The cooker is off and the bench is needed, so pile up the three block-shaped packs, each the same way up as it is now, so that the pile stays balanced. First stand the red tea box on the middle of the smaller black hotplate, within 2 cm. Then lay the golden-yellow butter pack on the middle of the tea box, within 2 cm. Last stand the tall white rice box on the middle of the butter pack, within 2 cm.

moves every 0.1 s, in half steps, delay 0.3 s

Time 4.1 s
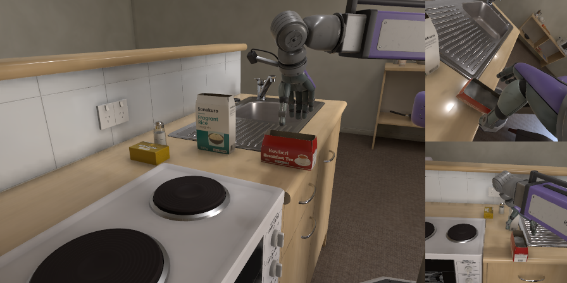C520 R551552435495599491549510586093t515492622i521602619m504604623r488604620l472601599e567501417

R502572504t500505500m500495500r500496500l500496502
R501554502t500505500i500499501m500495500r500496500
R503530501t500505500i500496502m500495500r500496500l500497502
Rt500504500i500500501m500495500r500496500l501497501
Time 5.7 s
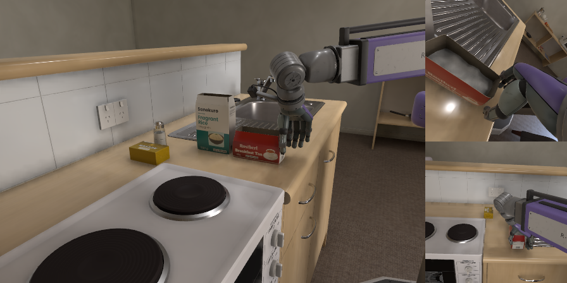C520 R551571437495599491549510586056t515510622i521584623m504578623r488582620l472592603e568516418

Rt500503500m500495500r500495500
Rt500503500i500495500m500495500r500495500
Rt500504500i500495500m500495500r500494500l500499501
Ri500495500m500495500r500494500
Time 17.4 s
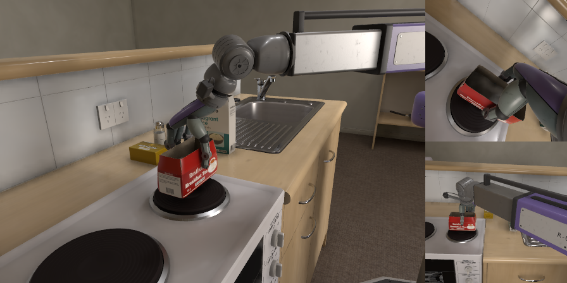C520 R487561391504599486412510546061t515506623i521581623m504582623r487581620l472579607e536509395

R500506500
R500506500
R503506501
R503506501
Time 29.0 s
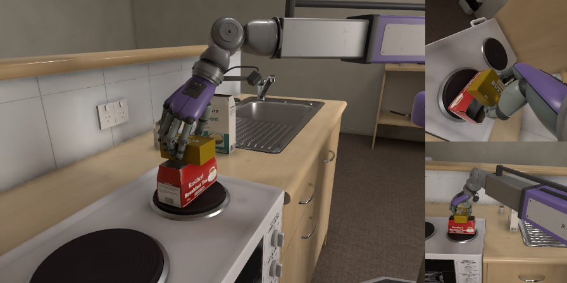C520 R488552390479595523452510413057t515512622i521584623m504583623r487583619l472580607e533501408

Rt500501500i500499500m500499500
R503498501t500499500i500501500m500501500r500501500
R501494502l500501500
R502494504t500499500i500501500m500501500r500501500l500502500
Ri500501500m500501500r500502500l500502500
Rt500496500i500504500m500504500r500504500l500504499
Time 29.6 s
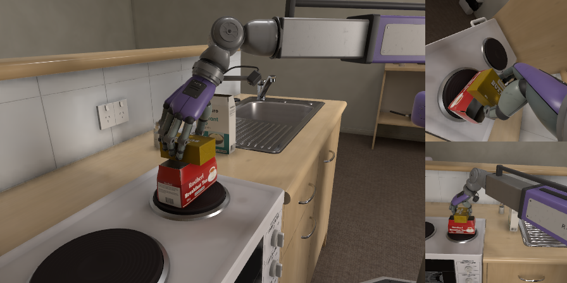C520 R488551390479595523452510413060t515510622i521586623m504585623r487584619l472581607e533501408

Rt500492499i500506499m500507500r500508500l500506498
Rt500491500i500507499m500509500r501510500l500509497
Rt500494500m500506500l500508497
R501490502l500507497
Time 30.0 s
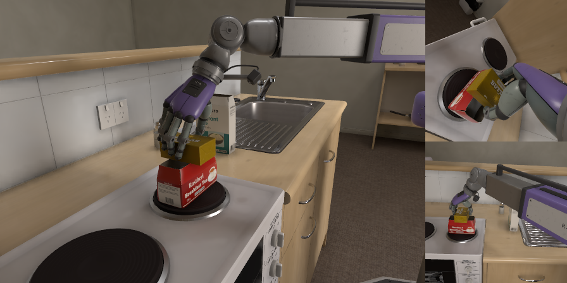C520 R488551390479595523452510413069t515506622i522590623m504589623r487588619l472585606e534500408

R502472504
R505452513
R508434532
R511428553497500499500
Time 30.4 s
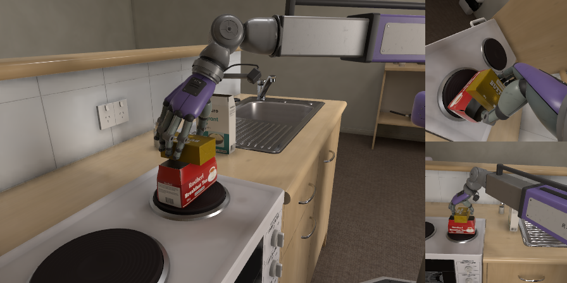C520 R488549390479595523452510413080t515500622i522595622m504595623r488596619l472594602e533498409

R516436574
R519452588499502498500
R520466599499502498500
R521478605
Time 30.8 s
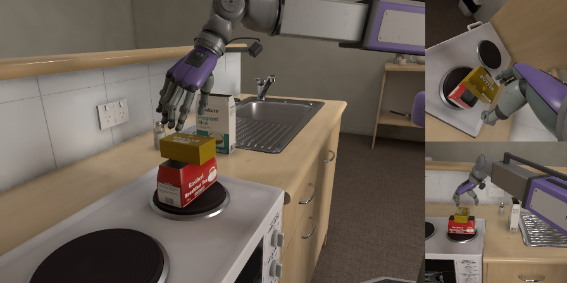C520 R490535400479595521452509413080t515500622i522595622m504595623r488596619l472595602e535487418

R521488605497500499500
R521494605496502497500
R522498602
R520498603
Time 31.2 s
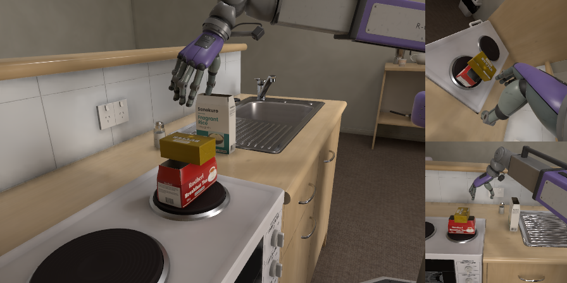C520 R494530421480596520451508413080t515500622i522595622m504595623r488596619l472595602e540483436

R520500603499500498500
R522500602
R522500598
R520498585
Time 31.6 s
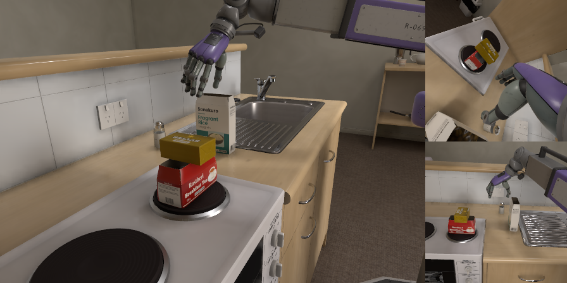C520 R499530443481596518451507413080t515500622i522595622m504595623r488596619l472595602e543483455

R513500566
R509500541
hold
R502498504500502500500
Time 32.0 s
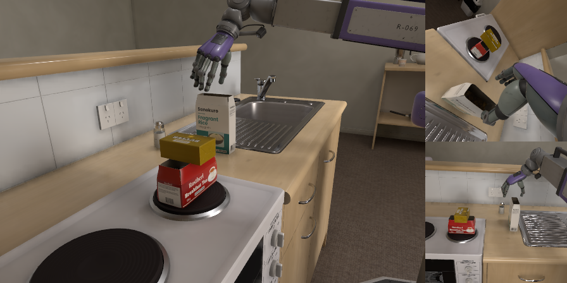C520 R502530461481597518451507413080t515500622i522595622m504595623r488596619l472595602e546483470

hold
hold
hold
hold
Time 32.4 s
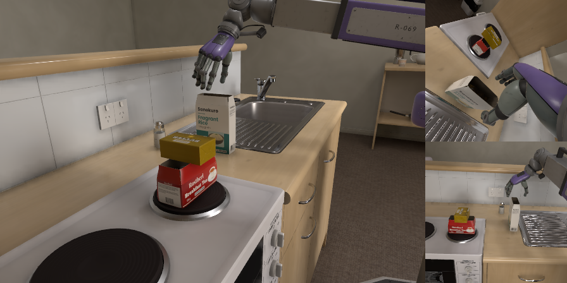C520 R503531463482597518450507414080t515500622i522595622m504595623r488596619l472595602e546484472

R501498497
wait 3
R502518499t500503500i499497501m500497500r500496500l500498501
R502538499t500505500i499495501m500495500r500495500l500496502
R502560499t500505500i500495501m500495500r500495500
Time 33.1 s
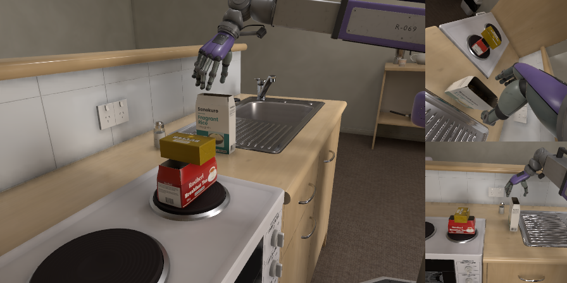C520 R503530463482597518450507414080t515500622i522595622m504595623r488596619l472595602e546483471

R502570499t500504500i500495501m500495500r500495500l500496502
R502564499t500503500i500495501m500495500r500495500l500496502
R502546499i500495500m500495500r500495500l500496501
R503526501t500503500m500495500r500495500l500496501
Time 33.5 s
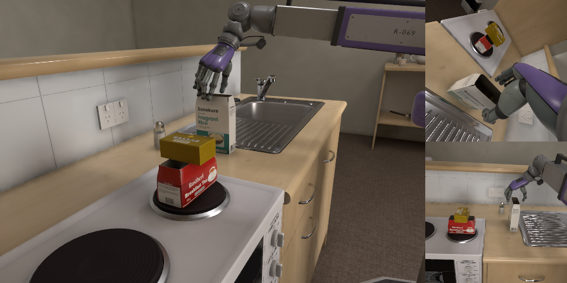C520 R503542463482597518450507414069t515505622i521589623m504589623r488590619l472591604e546493471

Rt500503500i500498500m500495500r500495500
Rt500503500i500496500m500495500r500495500l500501500
Rt500504500i500495500m500495500r500495500l500501500
Rt500504500m500495500r500495500l500500501
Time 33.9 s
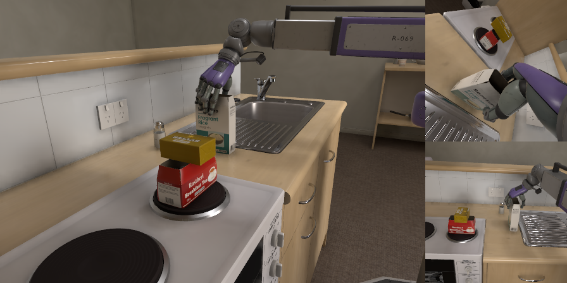C520 R503549463482597518450507414060t515509622i521584623m504583623r488583619l472586605e547499471

Rt500504500i500496500m500495500r500495500l500497501
Rt500504500i500495500m500500499r500495500l500496501
Rt500504500i500495500m500501500r500495500l500495501
Rt500504500i500495500r499500500
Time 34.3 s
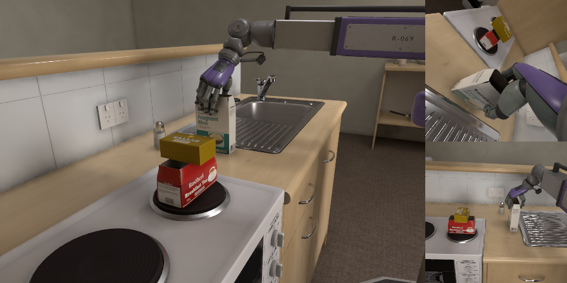C520 R503549463482597518450507414050t515513622i521579623m504578623r488577619l472586605e547499471

Rt500503499i500498500m500499500r500499500l500497501
Rt500511497i500494499m500496499r500498500l500495501
Rt501518496i500489499m500494499r500497499l500493501
Rt501520496i500487498m500494499r500496499
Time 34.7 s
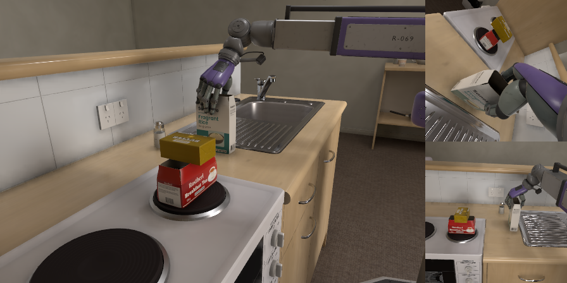C520 R503549463482597518450507414047t515516622i521576623m504578623r487576620l472581607e547499471

Rt501520496i500485498m500493499
Rt501520495l500496500
Rt501521495
Ri499486498
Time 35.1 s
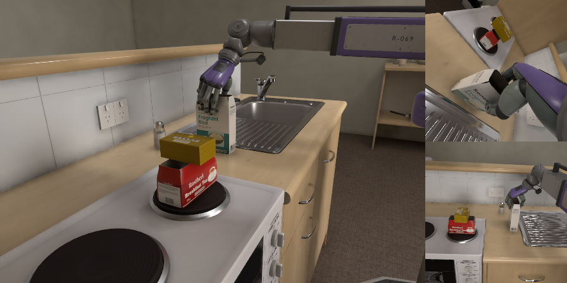C520 R503549463482597518450507414043t516518622i521575623m504575623r487575619l472574608e547499471

hold
R502494499
R501476497
R501454493
R496426477500500500500
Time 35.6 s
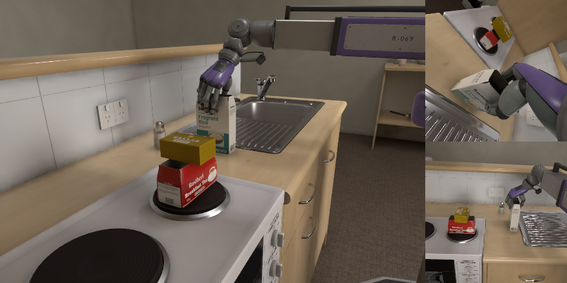C520 R503549463482597518450507414042t516518622i521575623m504575623r487575619l472571607e547499471

R493404458
R490402437
R488412424
R485424410
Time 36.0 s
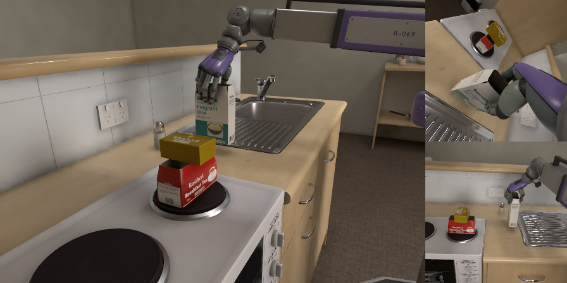C520 R502535458482597518450507414042t516517622i521575623m504575623r487574619l472571607e545487467

R483434404
R483444400t499521495r501497500
R482450398
R480454394
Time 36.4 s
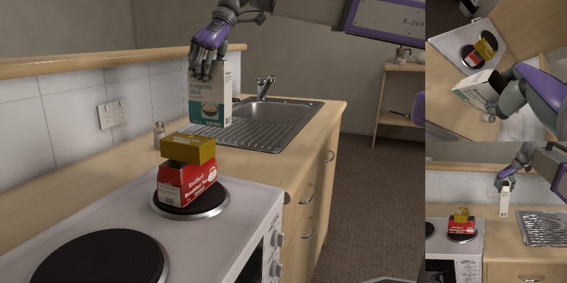C520 R498520440482597519450507414042t516517622i521575623m504575623r487574619l472571607e542474452

R480456394
R481460392
R481464392
R480474394
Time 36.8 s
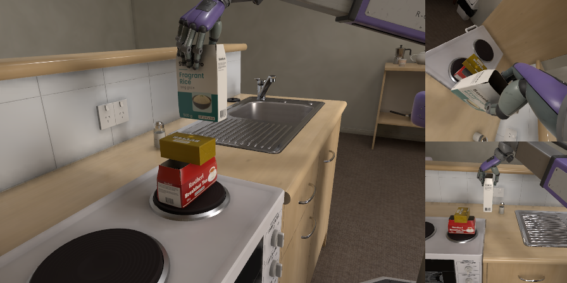C520 R493511418482597519450508414043t516517622i521575623m504575623r488574619l472571607e537466434

R483486402
R490506428
R496522459
R498518485
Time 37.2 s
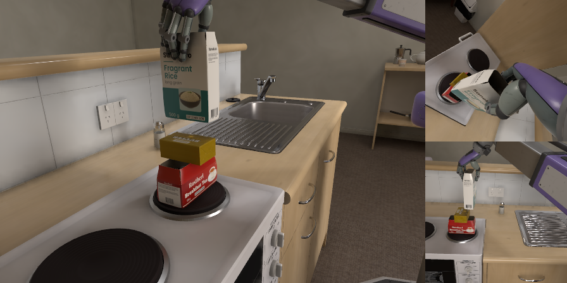C520 R489506395482597519450508414043t516517622i521575623m504575623r488574619l472571607e532462414

hold
hold
hold
hold
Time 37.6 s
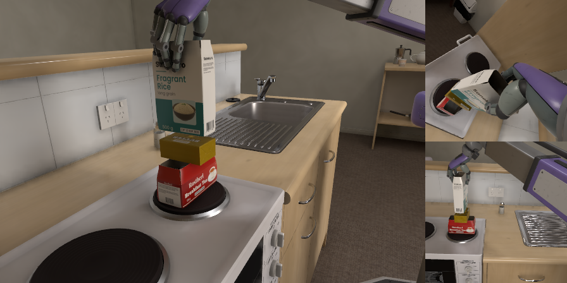C520 R488510389482597518450507414043t516517622i521575623m504575623r488574619l472571607e532465410

hold
R503494505
hold
hold
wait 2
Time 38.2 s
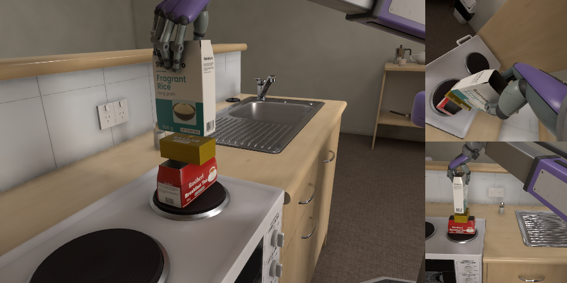C520 R488510390482597518450507414043t516517622i521575623m504575623r488574619l472571607e532465410

R503498501
R502504504
R502506504
R502506504
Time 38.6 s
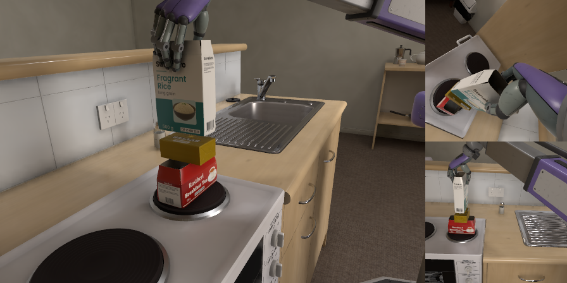C520 R488510390482597518450507414043t516517622i521575623m504575623r488574619l472571607e532466410

R504506503
R502506504
R502504504
R503504501t498521495m501494499r500496499
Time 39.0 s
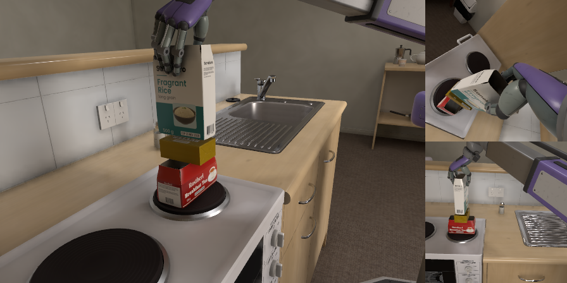C520 R488513390482597518450507414043t516517622i521575623m504575623r488574619l472571607e532468410

R503504501
R503504501
R501494502
R502494504
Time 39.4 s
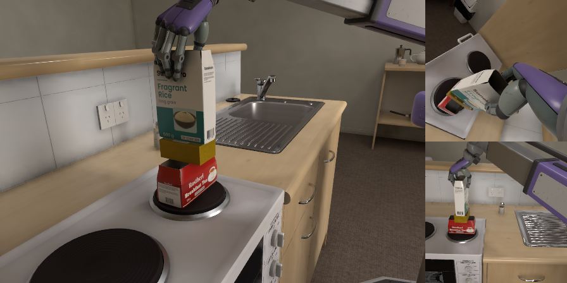C520 R488514390482597518450507414042t515517622i521575623m504575623r488574619l472571607e532469410

hold
hold
hold
hold
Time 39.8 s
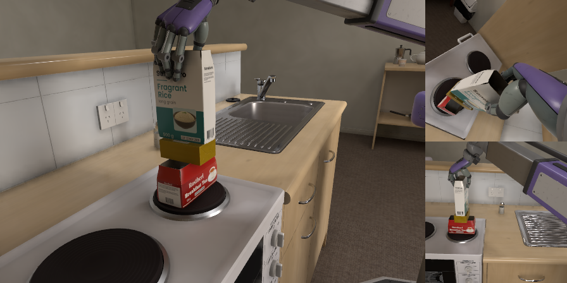C520 R488514390482597518450507414042t515517622i521574623m504575623r488574619l472571607e532469410

R501498502t500519495i500488498r500497500l500499500
R502502504t500509498i500495499m500498499r500499500
R502500504t500499500i500501500m500501500r500500499l500501500
Rr500501500
R501494502i500501500m500501500
R504492500t499500500m500501500r500501500l500502500
R511488496t500499500i500502500m500502500r500502500l500503500
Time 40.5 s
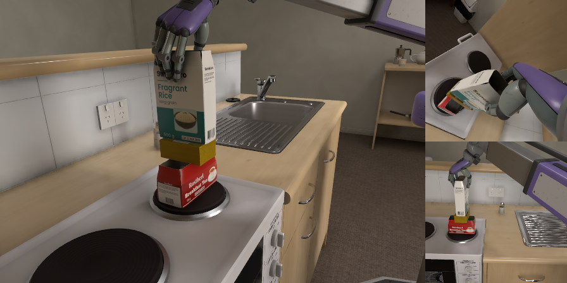C520 R488514390482597518450507414046t515515622i521576623m504576623r488575619l472572607e532469410

R520484491t500495500i500506500m500505500r500506500l500505500
R534476483t501492499i500509500m500508500r500509500l500510498
R546472477t500492500i500510500m500510500r500511500l501512497
R557472471t500492500i500510499m500511500r500511500l500514496
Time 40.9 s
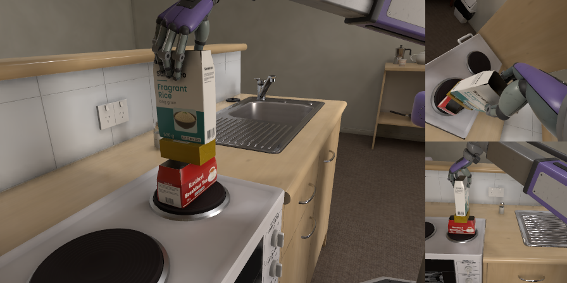C520 R489513390482597518450507414049t514514622i521578623m504578623r488577619l472574607e533468410

R566474466t500491500i500510498m500511500r500510500l500509497
R568482462t500490500i500510498m500511500r500508500l500508497
R571486463t500491500i500509498m500510500r500506500l499508496
R566488466t500495500m500506500r500505500l499507497
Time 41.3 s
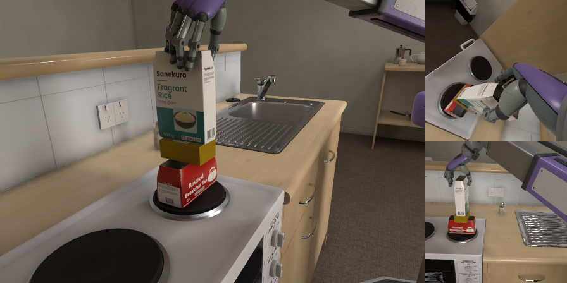C520 R499508384481597518450507414072t515504622i521590623m504590623r487590619l473589604e544464404

R555490472r500505500
R544492476r500504500
R532494483
R517496493
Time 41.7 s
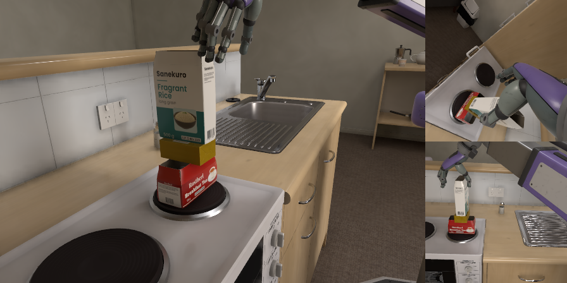C520 R513505376481597518450507414092t515494622i521600620m504601623r487599619l472598600e557462398

hold
hold
hold
hold
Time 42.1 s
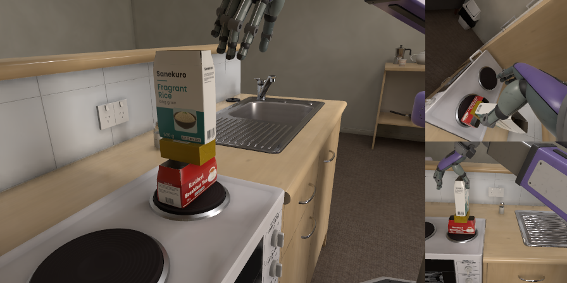C520 R518504373482597518450507414092t515494622i521601620m504601623r487602619l472599600e560462396

hold
hold
hold
hold
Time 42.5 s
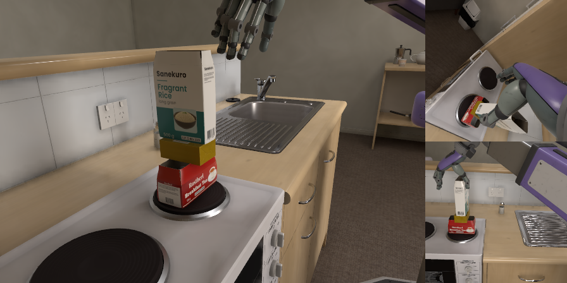C520 R518504373482597518450507414092t515494622i521601620m504601623r487602619l472599600e560462396

hold
hold
hold
hold
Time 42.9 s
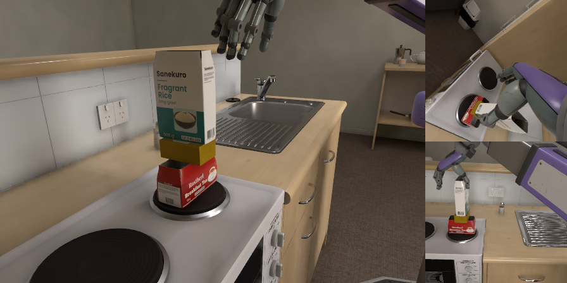C520 R518504373482597518450507414092t515494622i521601620m504601623r487602619l472599600e560462396

done
